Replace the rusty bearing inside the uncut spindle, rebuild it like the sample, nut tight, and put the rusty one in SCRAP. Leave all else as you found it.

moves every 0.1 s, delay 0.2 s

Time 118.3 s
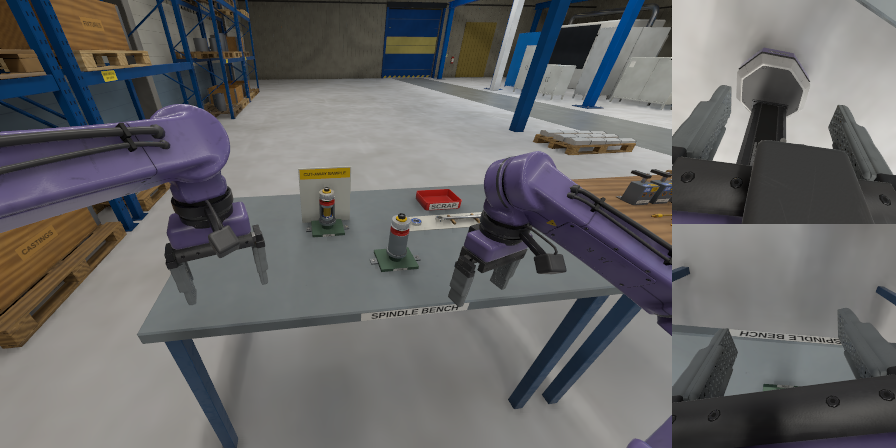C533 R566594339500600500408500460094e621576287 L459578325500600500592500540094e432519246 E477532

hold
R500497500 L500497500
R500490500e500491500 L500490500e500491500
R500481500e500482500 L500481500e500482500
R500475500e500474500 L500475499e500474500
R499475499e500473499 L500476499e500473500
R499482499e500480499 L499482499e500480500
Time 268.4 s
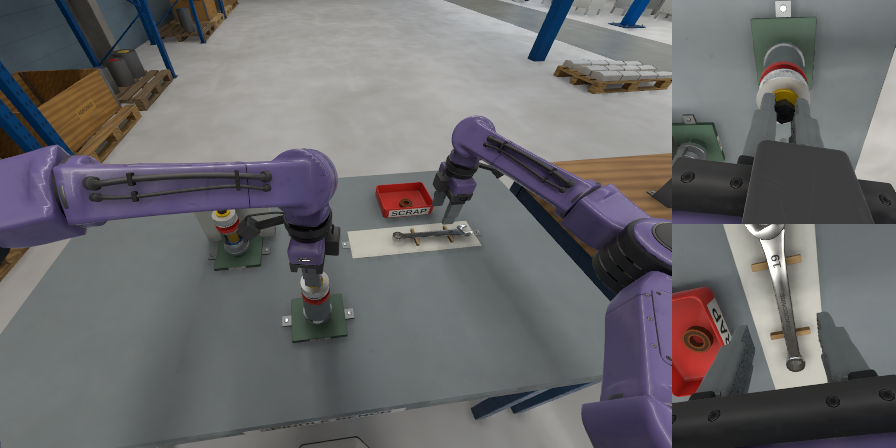C546 R571624380499600500512500401059e603571302 L491606319500600500481500402018e414540286 E493546

L499500501500569500500
L499500501500569500500e497531511
L499500501500570500500
L499500501500570500500e499531509
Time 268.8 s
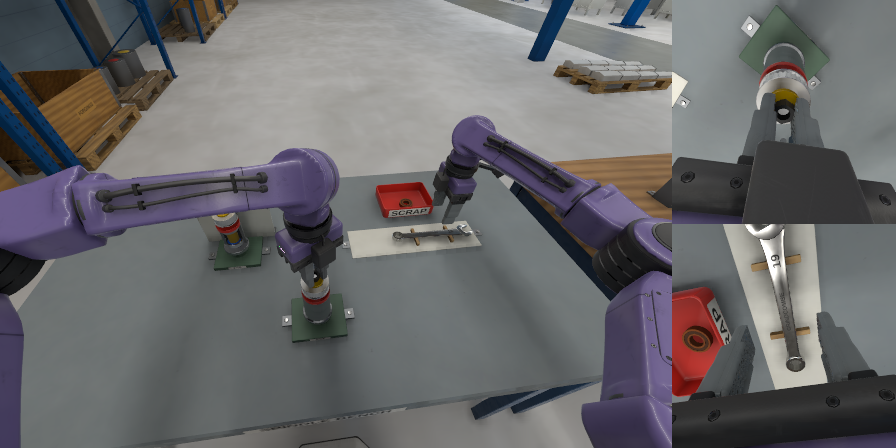C546 R571624380499600500512501401059e603571302 L491606319500600500415500447018e412550290 E493546

L500500501500570500500
L500500501500570500500e501532507
L500500501500570500500
L500500501500570500500e504533506
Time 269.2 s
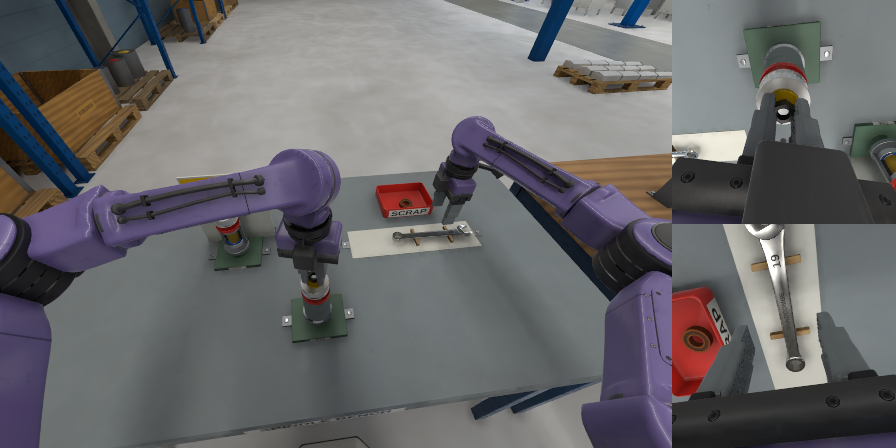C546 R571624380499600500512501401059e603571302 L491607319500600500403500526018e411560293 E493546

L500500501500570500500
L500500501500570500500
L500500501500570500500e507529503
L500500501500565500500
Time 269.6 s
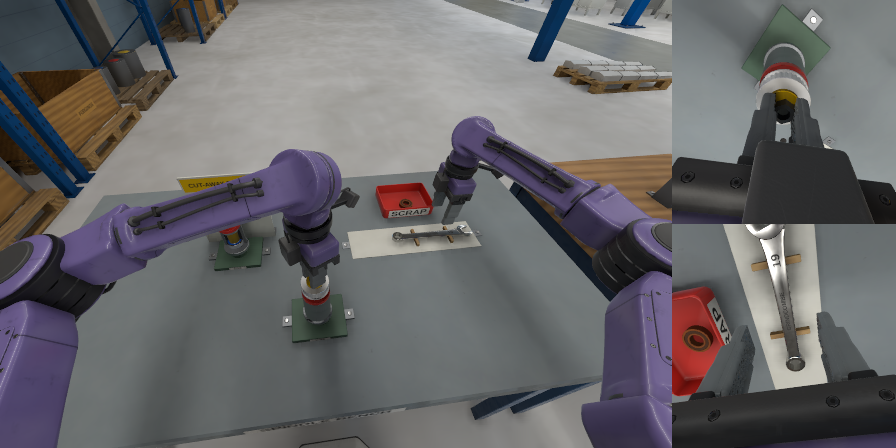C546 R571625380499600500512501401059e603571302 L491607319500600500453500588018e413571295 E493546

L500500501500558500500
L500500500500543500500e507520501
L500500500500525500500
L500500500500510500512
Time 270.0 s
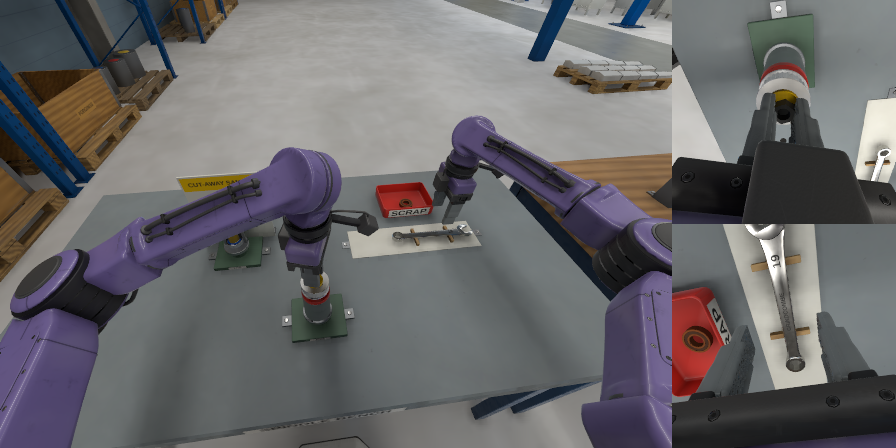C546 R571624380499600500512501401059e603571302 L491607319500600500525500597018e415580296 E493546

hold
hold
L501500499
L501500499500492500500
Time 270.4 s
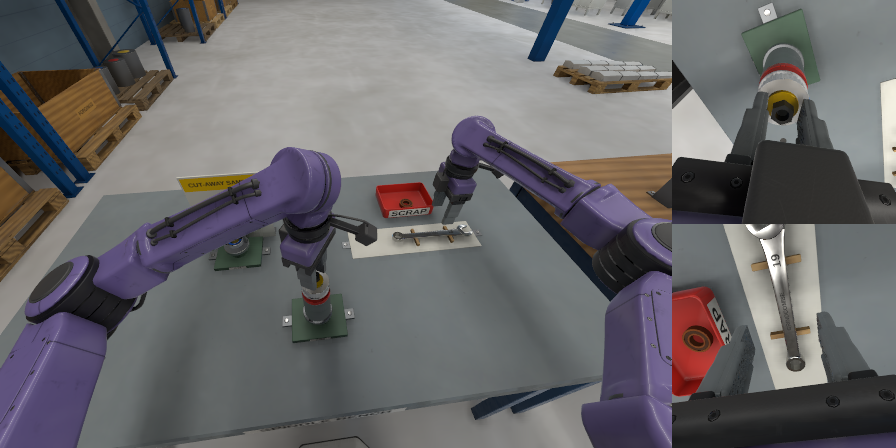C546 R571624380499600500512500401059e603571302 L491607319500600500539500592030e416583296 E493546

L501499499500478500500
L500500499500460500500
L500499500500445500500e493475499
L500500500500436500500
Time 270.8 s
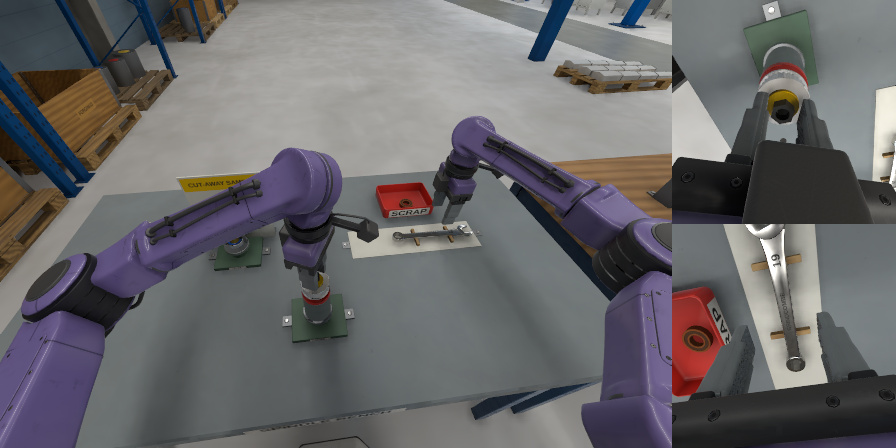C546 R571624380499600500512500401059e603571302 L491607319500600500526500597030e416582296 E493546

L500499500500432500500e493472497
L500500500500430500500
L500499500500430499500e494471495
L500499500501430500500
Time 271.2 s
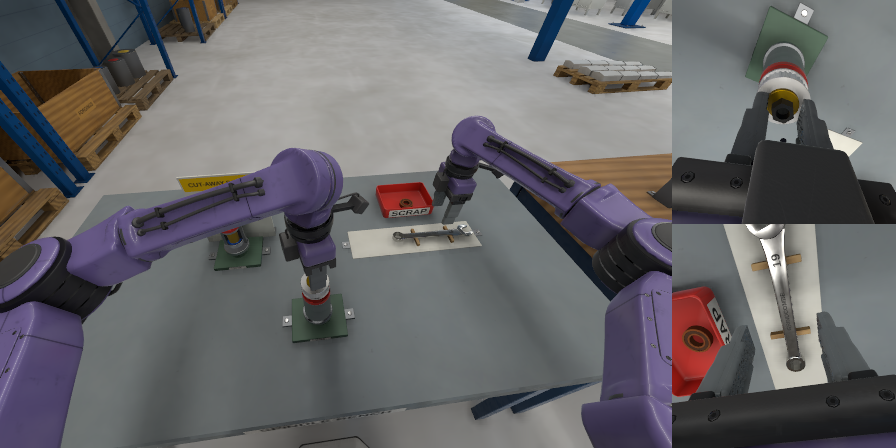C546 R571624380499600500512500401059e603571302 L491607319499600500454500589030e414573295 E493546

L500499500501431500500e497471494
L499500500500430500500
L500500500500430499500e499474493
L500500500500430500500
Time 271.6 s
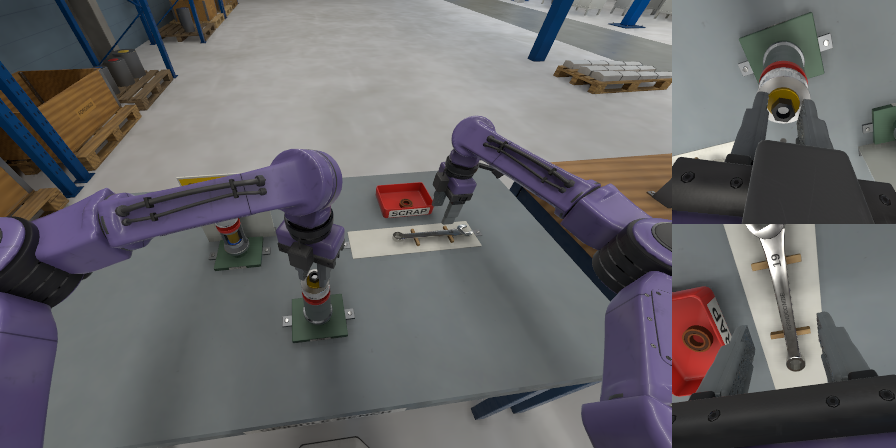C546 R571624380499600500512500401059e603571302 L491607319499600500404499527030e412562293 E493546

L500500499500431500500e502471491
L500499499500431500500
L500499499500431500500e504472490
L500499500500430500500
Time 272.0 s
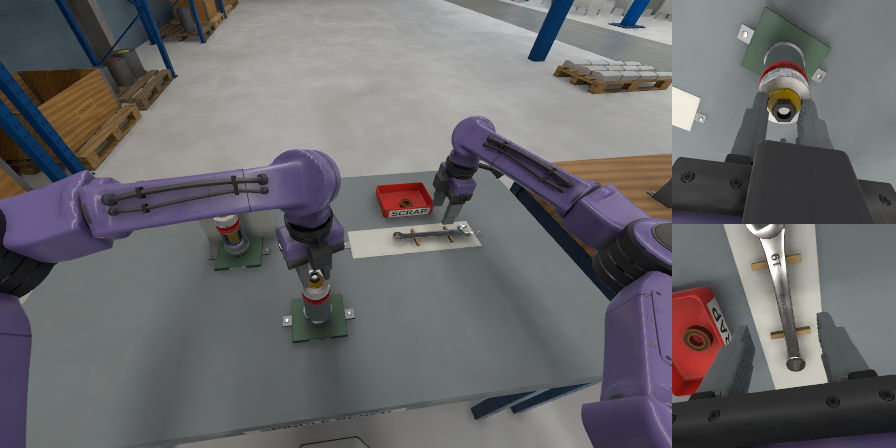C546 R571624380499600500512500401059e603571302 L491607319500600500415500448030e412552291 E493546

L500500500500430500500e507473489
L500500501500430500500
L500500500500431500500e511472486
L500499500500431500500
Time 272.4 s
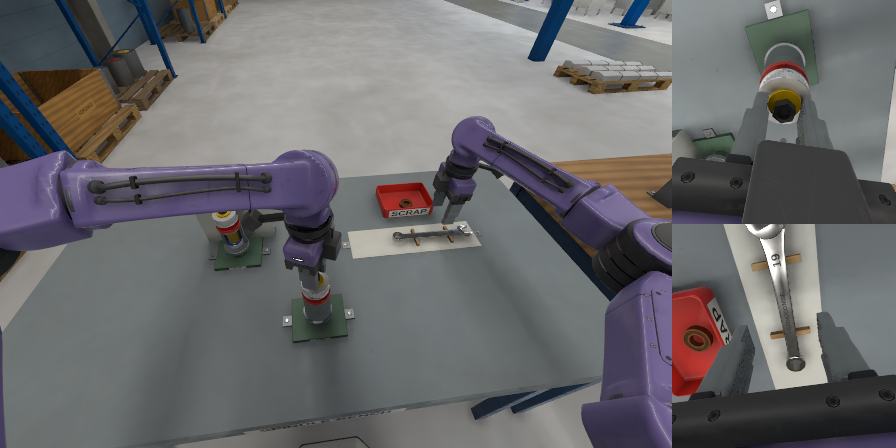C546 R571624380499600500512500401059e603571302 L491607319500600500481500402030e414542287 E493546

L499499499500431500500e514472484
L499499500500430500500
L500500500500430500500e517474484
L500500500500430500500
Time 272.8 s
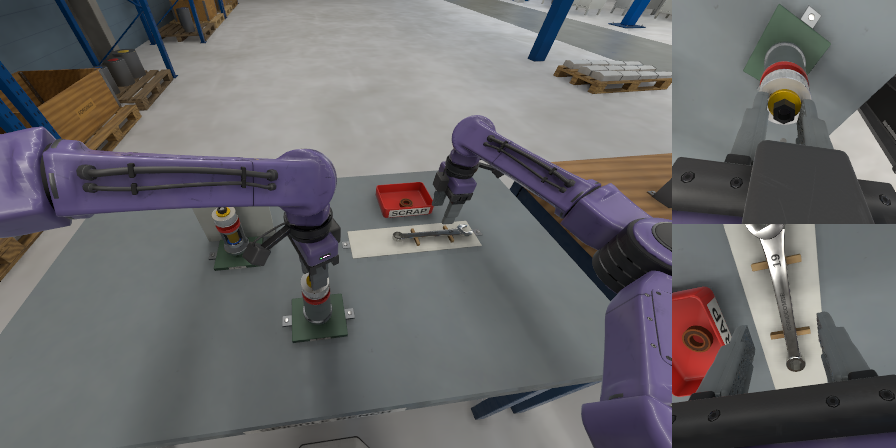C546 R571624380499600500512500401059e603571302 L491606319500600500558500419030e418532282 E493546

L500500500500431500500e522475482
L500499500500431500500
L500499500500431500500e526478479
L500499500500430500500
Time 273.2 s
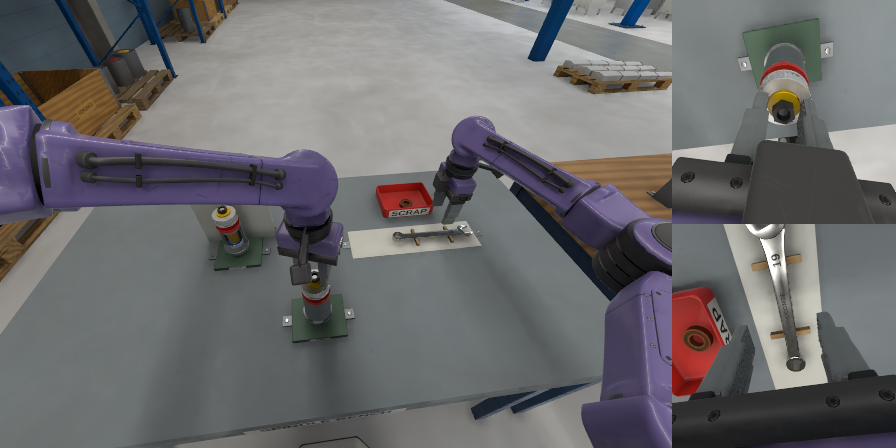C546 R571624380499600500512500401059e603571302 L491607319500600500599500487030e425523276 E493546

L500500500500430500500e528482478
L500500500500435500500
L499500500501443500500
L499499500501458500500
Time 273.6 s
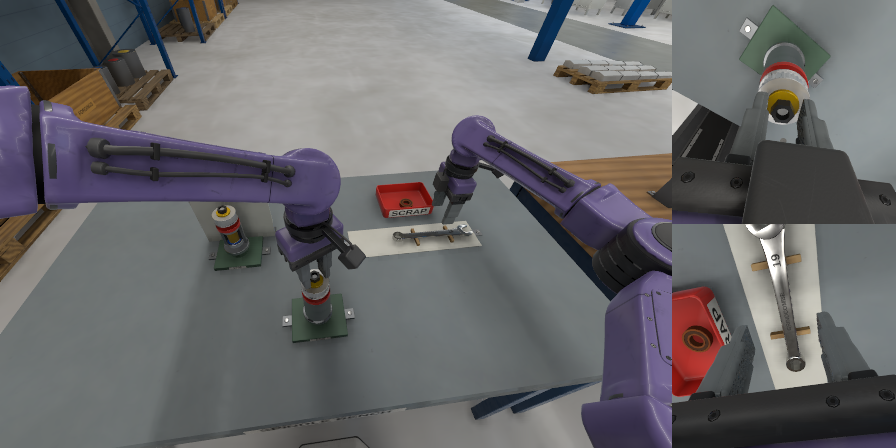C546 R571624380499600500512500401059e603571302 L491606319500600500577500564030e435515268 E493546

L499499500500476500500
hold
L500500500500498500500
hold
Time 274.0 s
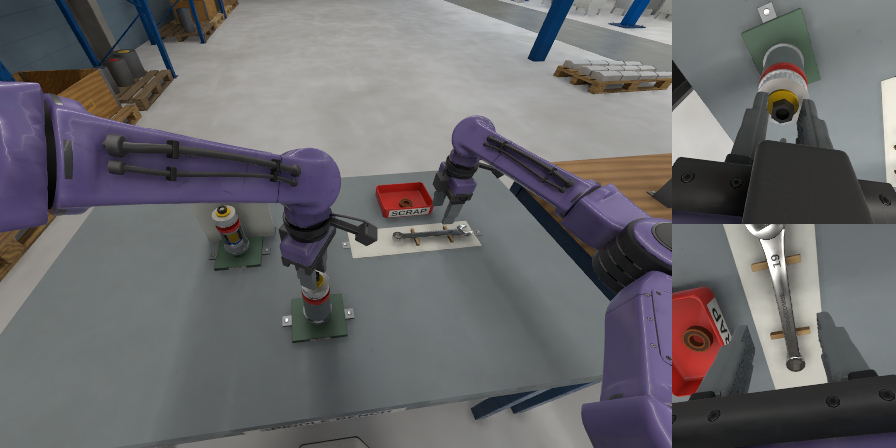C546 R571624380499600500512500401059e603571302 L491606319500600500539500592030e442512263 E493546

hold
hold
L500500499
L500500500500500500470e497501503
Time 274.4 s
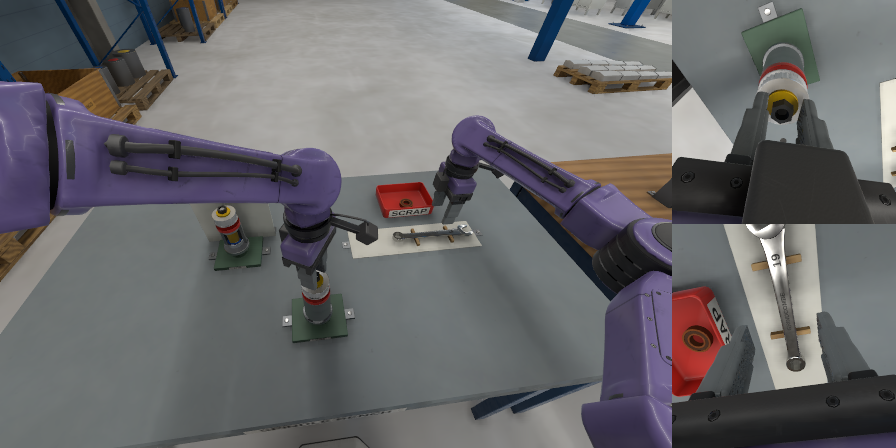C546 R571624380499600500512500401059e603571302 L491606319500600500539500592030e443512263 E493546

hold
L500500500
hold
L500500500500503500500
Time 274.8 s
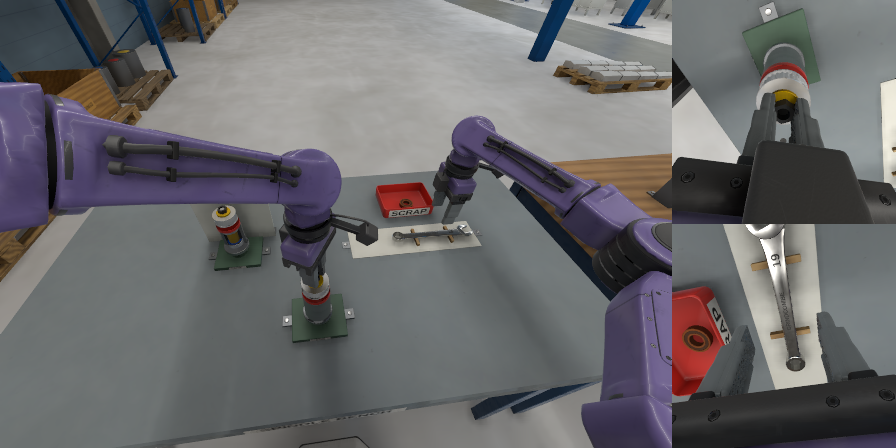C546 R571624380499600500512501401059e603571302 L491607319500600500539500592018e442512263 E493546

L500500500500515500500
L500500500500531500500
L500500500500548500500
L500500500500560500500e471515521
L500500500499567500500
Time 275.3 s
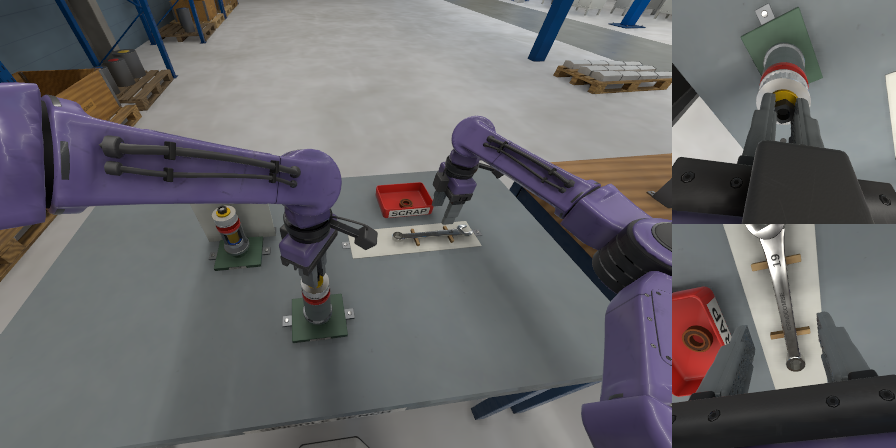C546 R571624380499600500512500401059e603571302 L491607319500600500551500586018e440513264 E493546

L500500500499569500500
L500500500499569500500e472523523
L500500500499569500500
L500500500499570500500e475527522
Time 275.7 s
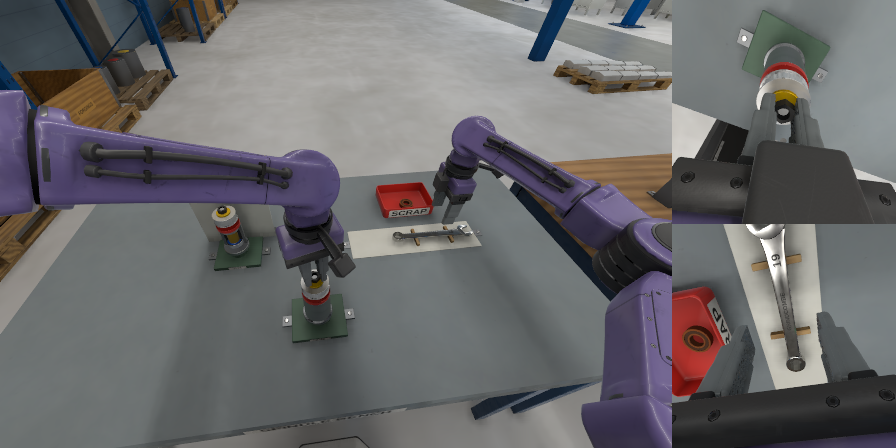C546 R571624380499600500512500401059e603571302 L491607319500600500596500529018e431518271 E493546

L500500500500570500500
L499500500500570500500e479529519
L499500500500569500500
L499500500500569500500e484531518
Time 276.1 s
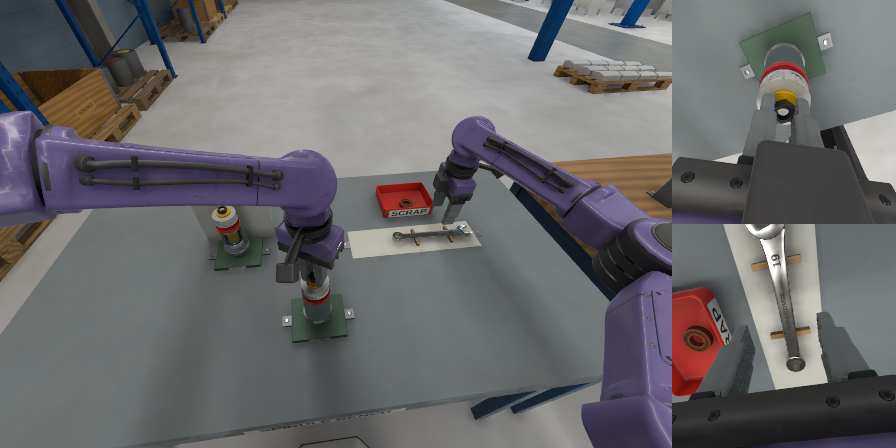C546 R571624380499600500512500401059e603571302 L491607319500600500586500449018e422526278 E493546

L499500500500569500500
L499500500500570500500e488531516
L499500500500570501500
L499500500500570500500e492531513
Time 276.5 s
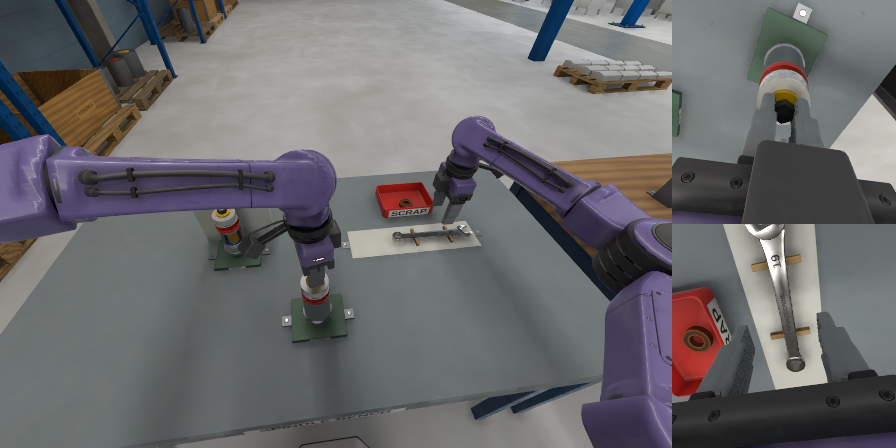C546 R571624380499600500512501401059e603571302 L491607319500600500522500402018e416536284 E493546

L499500501500569500500
L499500501500569500500e493532511
L499500501500570500500
L499500501500570500500e497531510
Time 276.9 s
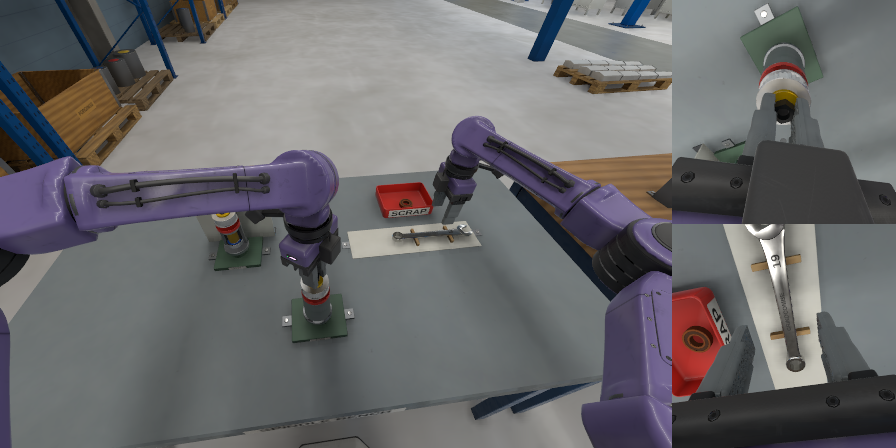C546 R571624380499600500512500401059e603571302 L491607319500600500443500418018e413546288 E493546

L499500501500570500500
L499500501500569500500e499531508
L500500501500570500500
L500500501500570500500e502532507
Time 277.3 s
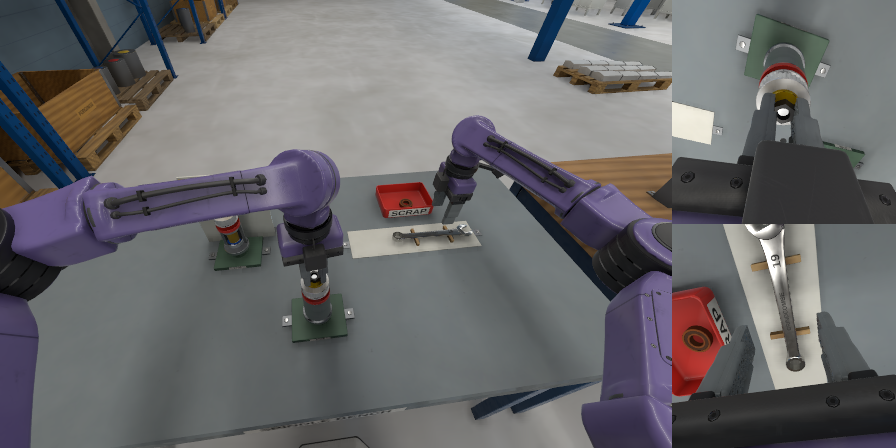C546 R571624380499600500512501401059e603571302 L491607319500600500401500485018e411557292 E493546

L500500501500570500500
L500500501500570500500e504531505
L500500501500570500500
Re500500500 L500500501500570500500e508532504
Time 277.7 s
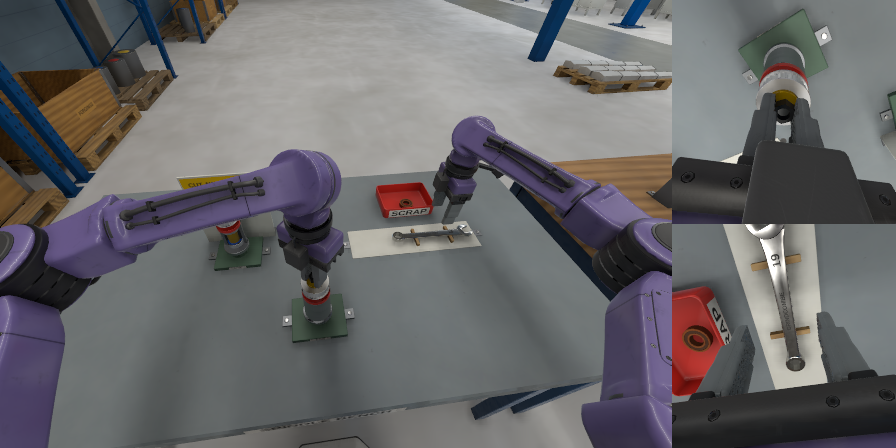C546 R571624380499600500512501401059e603571302 L491607319500600500422500562018e412567294 E493546

L500500501500568500500
L500500501500562500500
L501500501500552500500
L501500500500534500500
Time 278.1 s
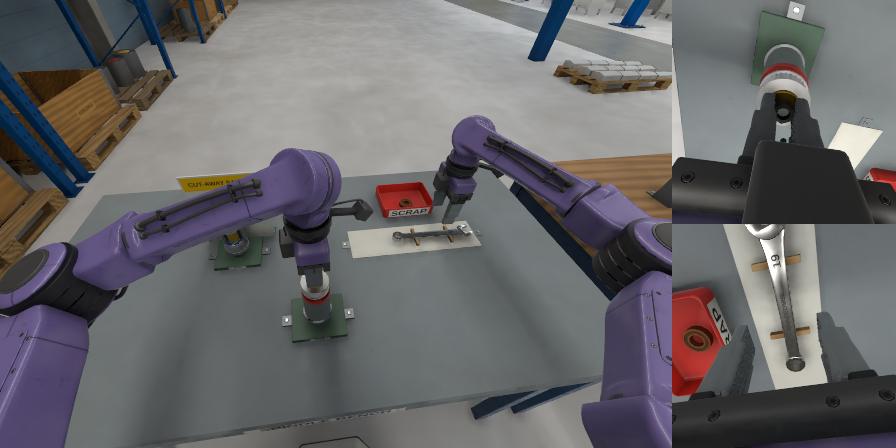C546 R571624380499600500512501401059e603571302 L491607319500600500492500600018e414577296 E493546

L501500500500517500512
hold
hold
hold
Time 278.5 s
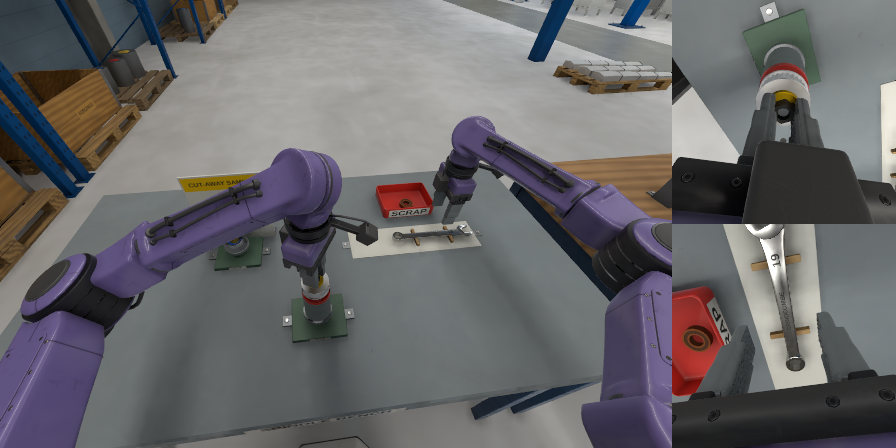C546 R571624380499600500512501401059e603571302 L491607319500600500538500592027e416582296 E493546

L500500499500497500500
L500500499500485500500e499497500
L500500500500469500500
L500500500500452500500
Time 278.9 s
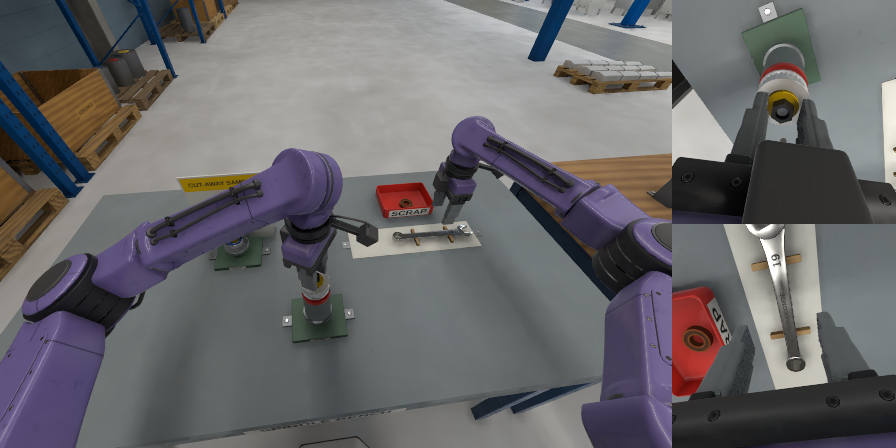C546 R571624380499600500512500401059e603571302 L491607319500600500539500592030e416582296 E493546

L500500500500440500500e492477499
L500499499500433500500
L500499499500431500500
L499499500501430500500e492470495
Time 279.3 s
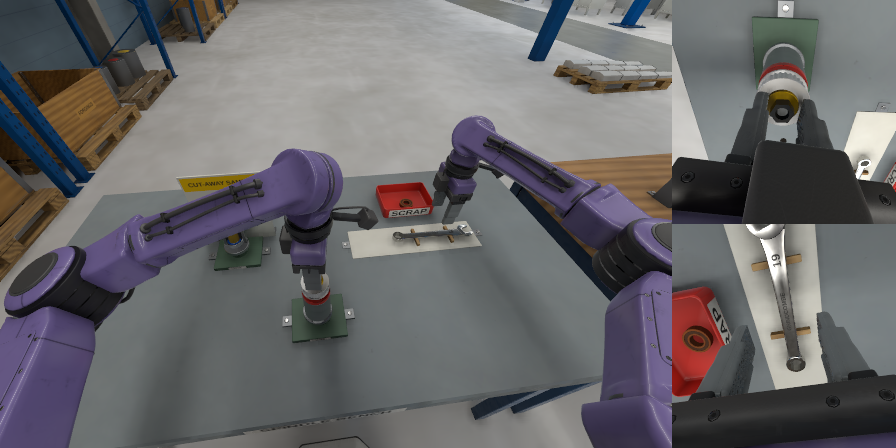C546 R571624380499600500512500401059e603571302 L491607319499600500493500600030e414577295 E493546

L500500500501430500500
L500500500501430500500e495473494
L500499500500431499500
L500499500500431499500e498472493
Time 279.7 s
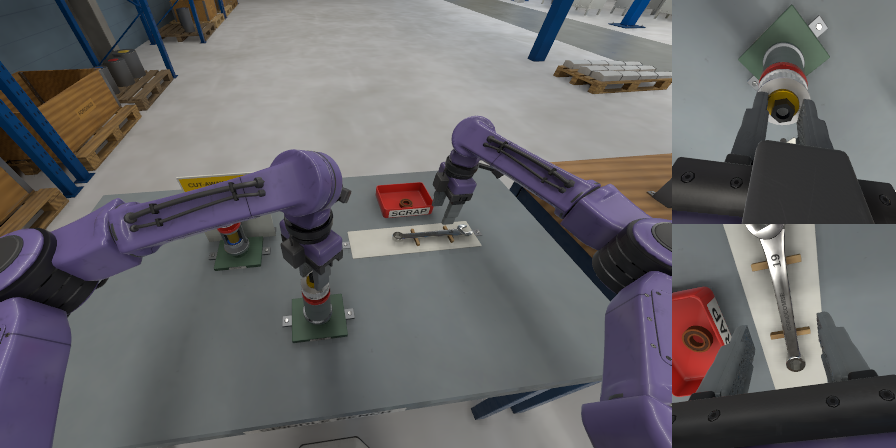C546 R571624380499600500512500401059e603571302 L491607319499600500422499563030e412567294 E493546

L500499500500431500500
L500500500500430500500e502471492
L500500500500430500500
L500500500500430500500e504471490
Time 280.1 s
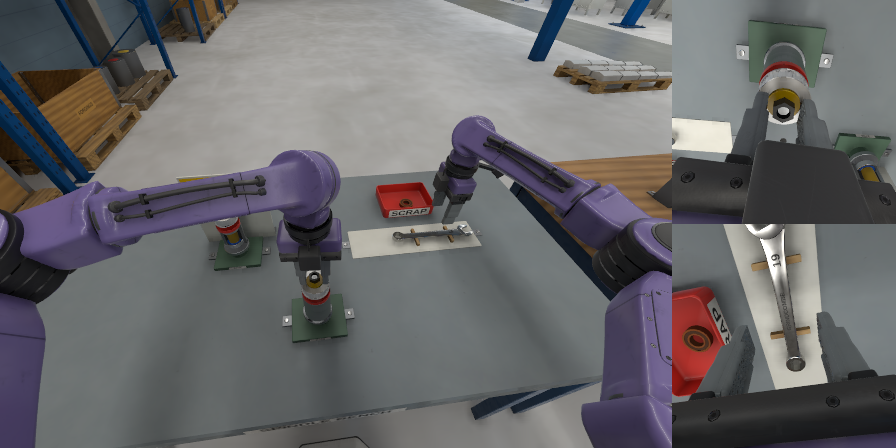C546 R571624380499600500512500401059e603571302 L491607319500600500401500486030e412557292 E493546

L500499500500431500500
L499499500500431500500e507472489
L499499500500431500500
L500500499500430500500e509473488
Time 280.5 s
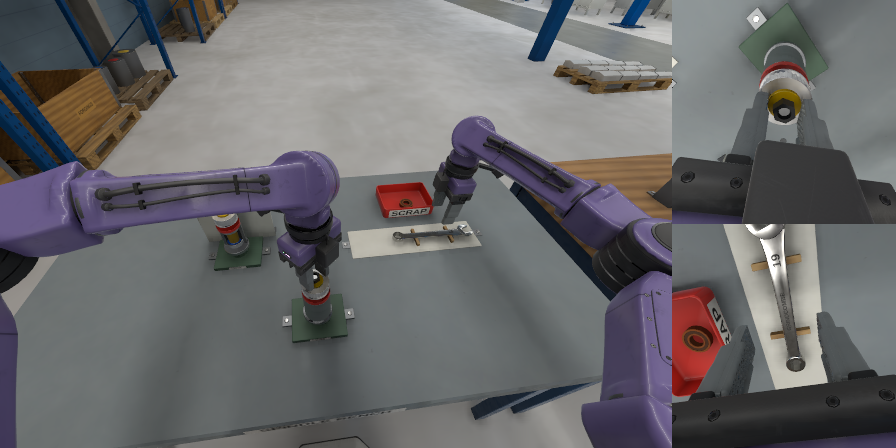C546 R571624380499600500512500401059e603571302 L491607319500600500443500418030e413546288 E493546

L500500499500430500500
L500500500500430500500e513472486
L500499500500431500500
L500499500500431500500e517473483
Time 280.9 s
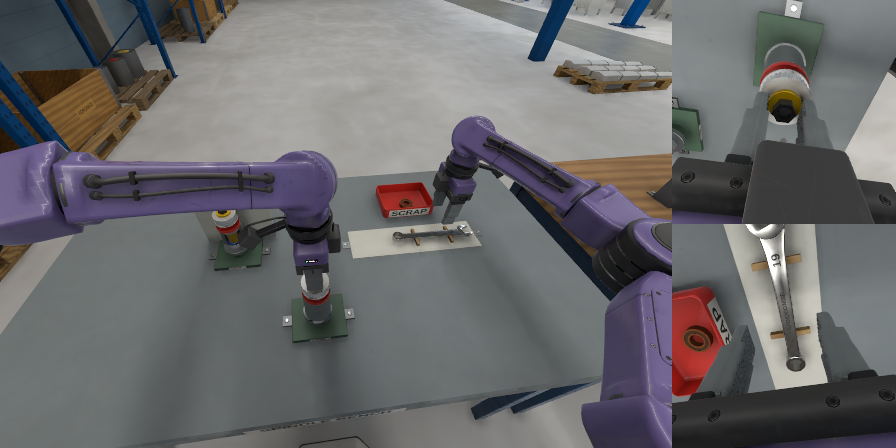C546 R571624380499600500512500401059e603571302 L491607319500600500521500402030e416536284 E493546

L500499500500431500500
L500500500500430500500e521475481
L500500500500430500500
L500500500500430500500e524477480
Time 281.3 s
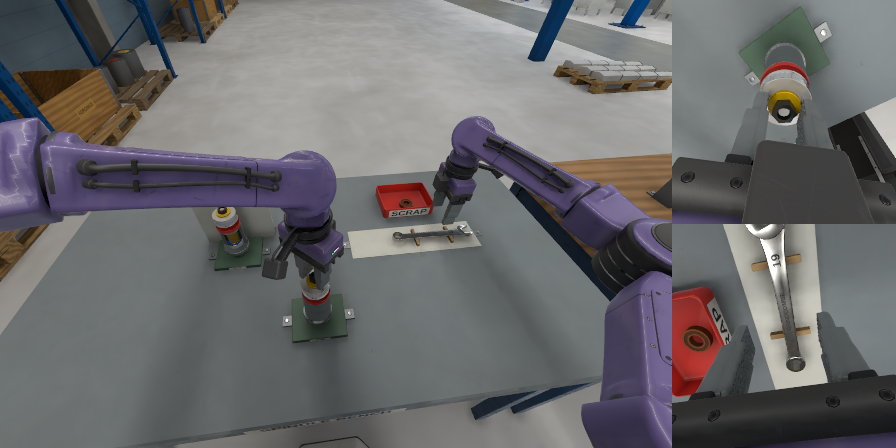C546 R571624380499600500512500401059e603571302 L491607319500600500586500449030e422527278 E493546

L500499500500431500500
L500499500500431500500e527480479
L500499500501432500500
L500500500501438500500
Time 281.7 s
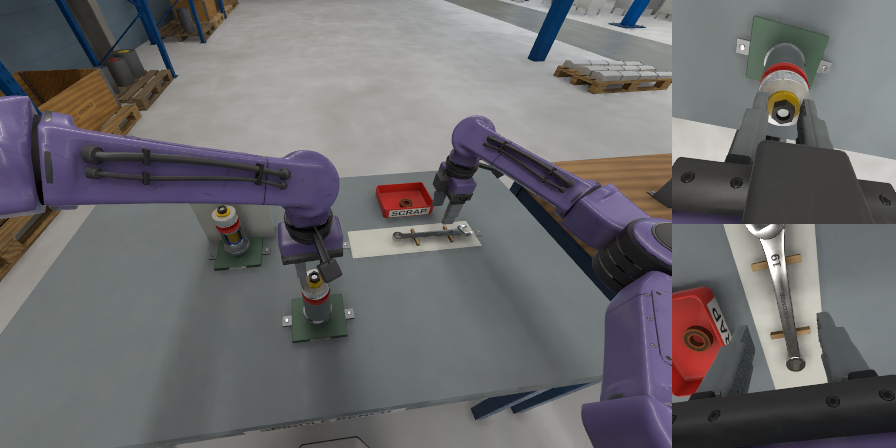C546 R571624380499600500512500401059e603571302 L491607319500600500596500528030e431518272 E493546

L500500500500448500500e523489483
L500500500500467500500
hold
L499500500
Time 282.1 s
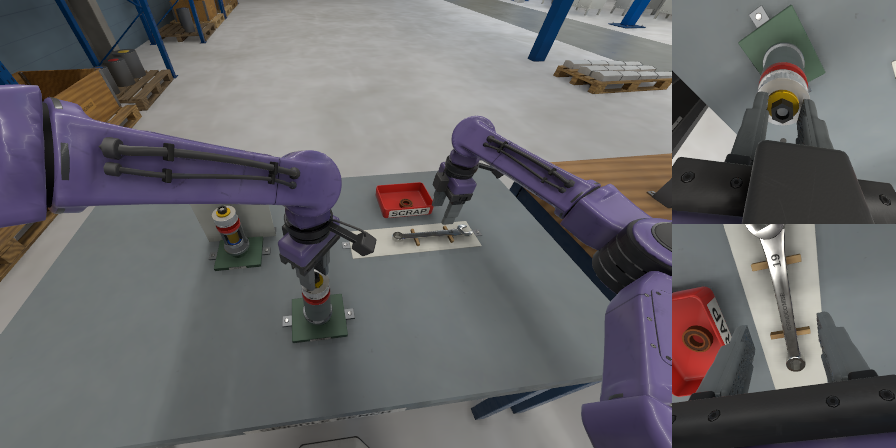C546 R571624380499600500512500401059e603571302 L491607319500600500551500586030e441513264 E493546

hold
hold
hold
L500500500500500500500
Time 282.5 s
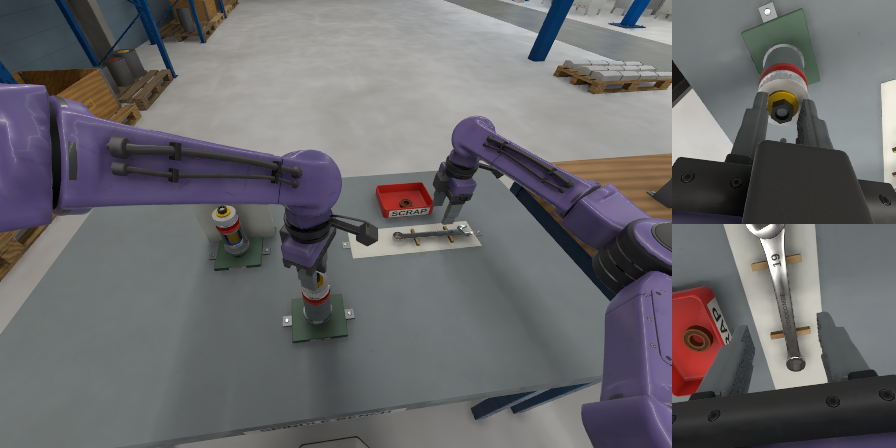C546 R571624380499600500512500401059e603571302 L491607319500600500539500592030e442512263 E493546

L500500500500500500470
hold
L500500500500508500500
L500500500500521500500
R500503500499500499481 L500500500500539500500e480508513
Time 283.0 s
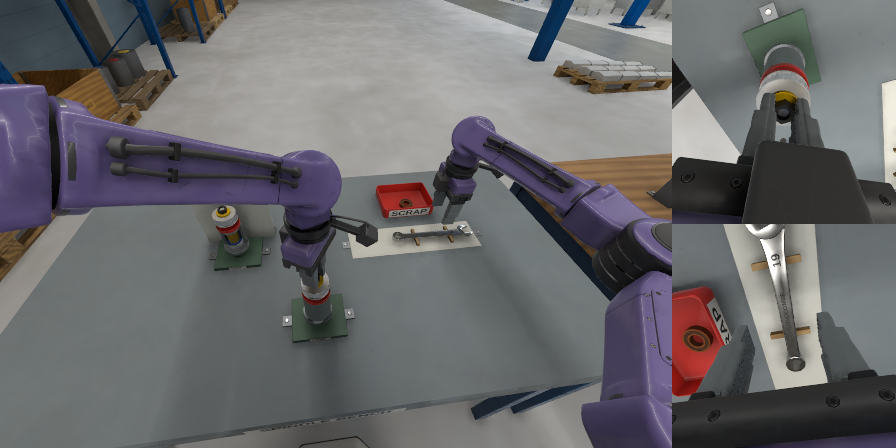C546 R571624380499600500512500401059e603571302 L491607319500600500539500592018e442512263 E493546

R500507500 L500500500500553500500
R500516500 L500500500500562500500
R500527500 L500500500500566500500e470519522
R500535500 L500500500500567500500
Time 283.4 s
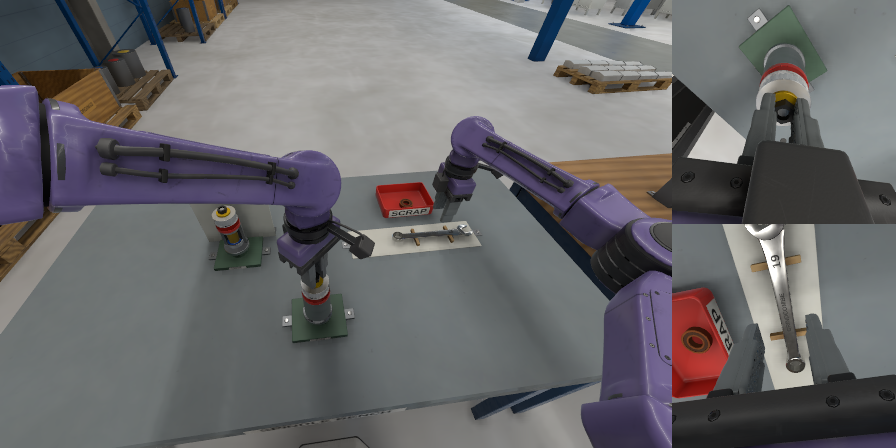C546 R571625380500600500512500401040e602571302 L491607319500600500569500572018e437514267 E493546

R500537500 L500500500499568500500
R499534500501501500500 L500500500499568500500e475525521
R500530499 L500500499499568500500
R500524500 L499500500500567500500e477528520
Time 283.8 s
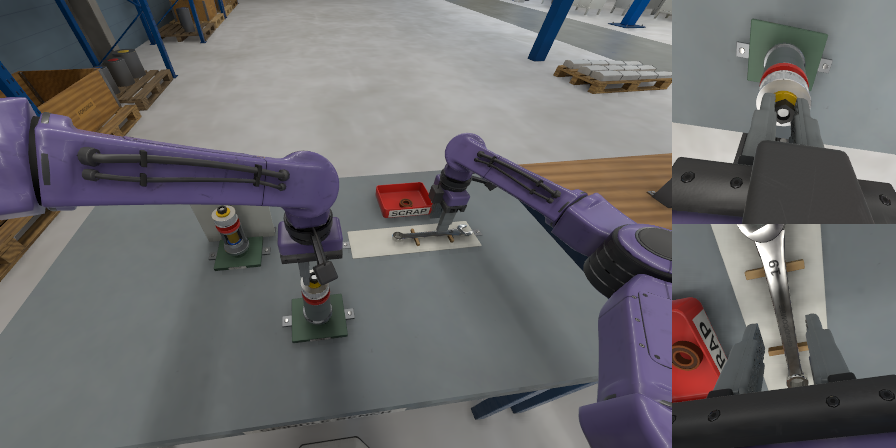C546 R571635380500600499512499401040e602574303 L491607319500600500600500502018e427521274 E493546

R500519500 L499500500500567500500
R499513500 L499500500499567500500e482529518
L499500500500567500500
R500503500500500500460 L499500500500567500500e487529515
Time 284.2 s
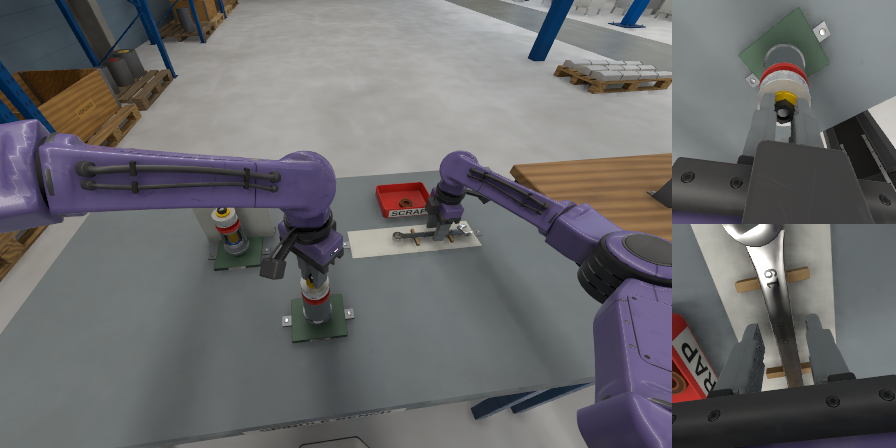C546 R571644380500600500511500401040e602578303 L491607319500600500571500430018e419530280 E493546

R500500500 L499500500500567500500
L499500500500568501500e490530514
L499500500500568501500
L499500501500568500500e493531512
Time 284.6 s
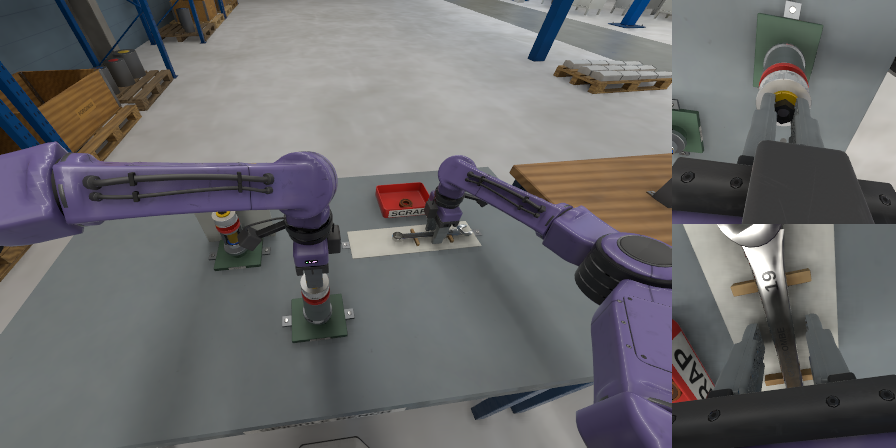C546 R571647380500600500511500401040e601579303 L491607319500600500500500400018e415539285 E493546

L499500501500567500500
L499500501500567500500e496530510
L499500501500567500500
L499500501500568500500e499530509
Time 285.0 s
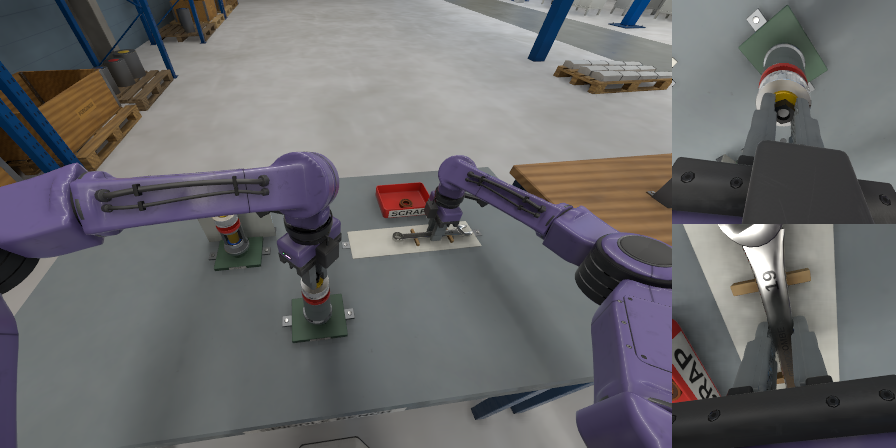C546 R571646380500600500511500401019e602578303 L491607319500600500428500430018e412549290 E493546

L499500501500568500500
L499500501500568500500e502532508
L500500501500568500500
L500500501500568500500
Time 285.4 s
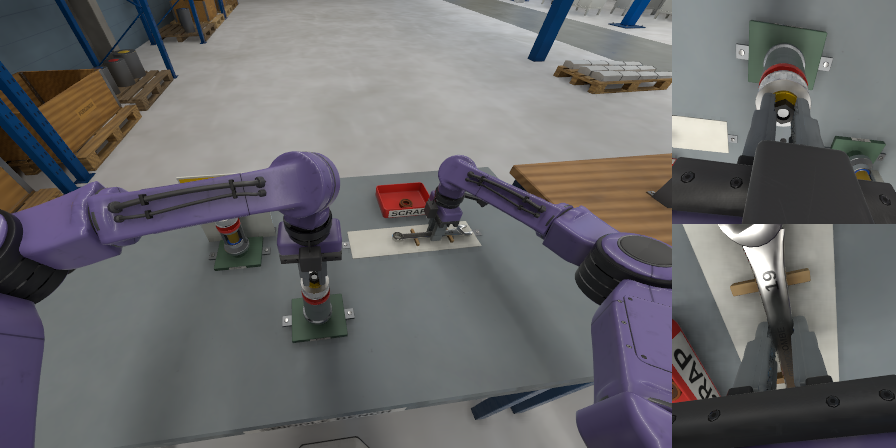C546 R571646380500600500511500401019e601578303 L491607319500600500400500502018e411559293 E493546

L500500501500568500500e504530505
L500500501500567500500
L500500501500567500500
L500500501500563500500e508527503
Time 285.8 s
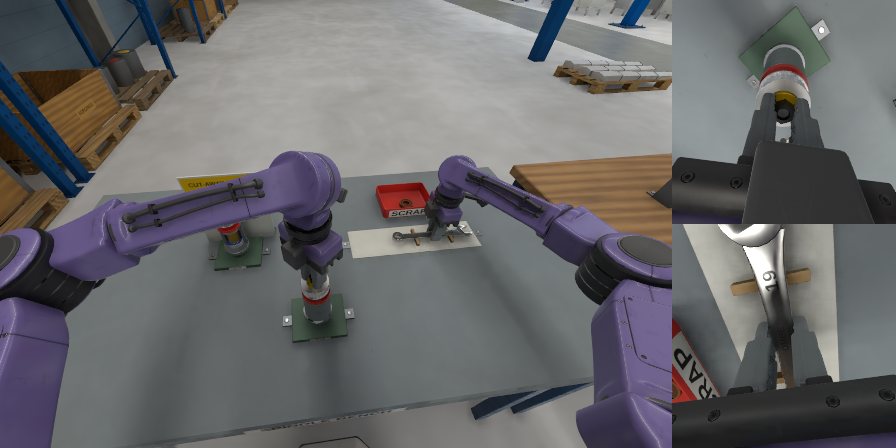C546 R571646380500600500511500401019e602579303 L491607319500600500432500573018e412569295 E493546

L501500501500556500500
L501500501500542500500
L501500501500524500500
L501500500500511500500
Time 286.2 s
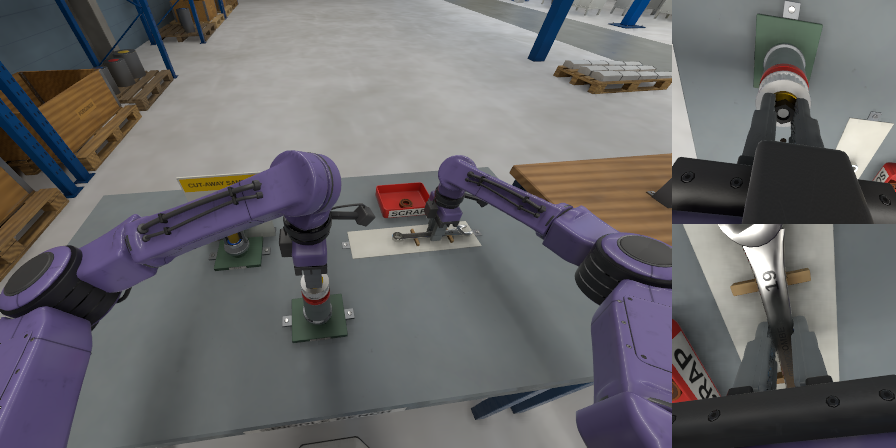C546 R571646380500600500511500401019e602579303 L491607319500600500499500600018e414578296 E493546

hold
hold
hold
hold
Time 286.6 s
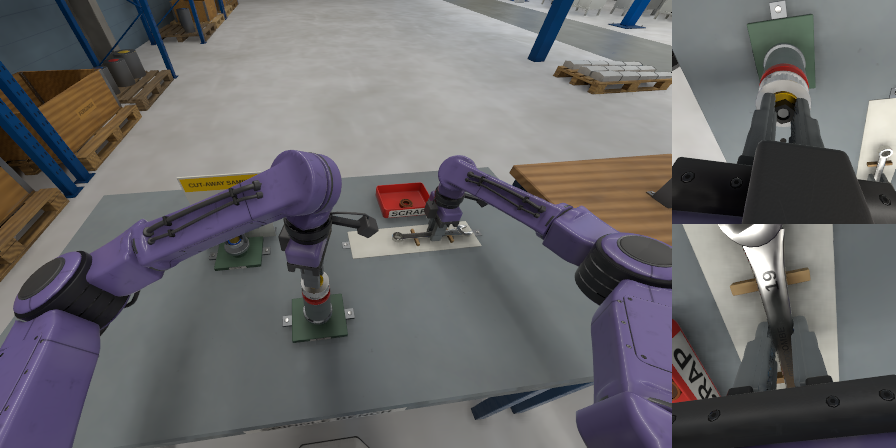C546 R571647380500600500511500401019e602579303 L491608319500600500519500598018e415580296 E493546

hold
R500500501
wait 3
R501494501 L501500500500501500527
R501486501
R501472501e503491498
R500463499e503489498
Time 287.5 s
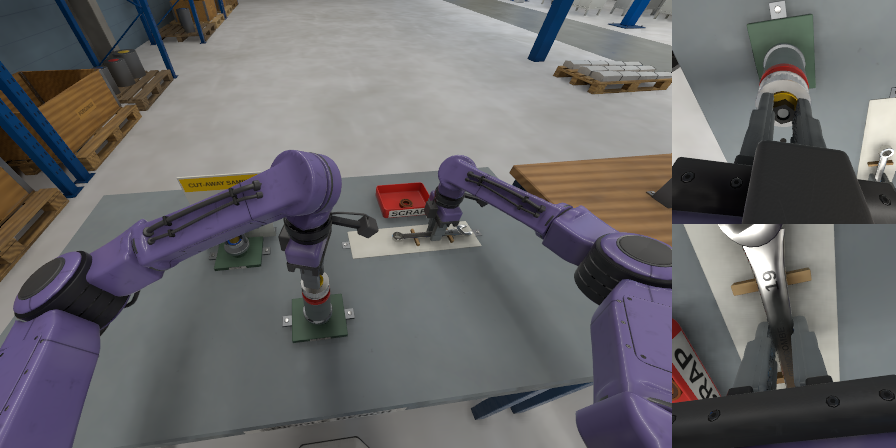C546 R571646380500600500511500401019e602578303 L491607319500600500520500598036e415580296 E493546

R499463499
R499471499
R499483500
hold
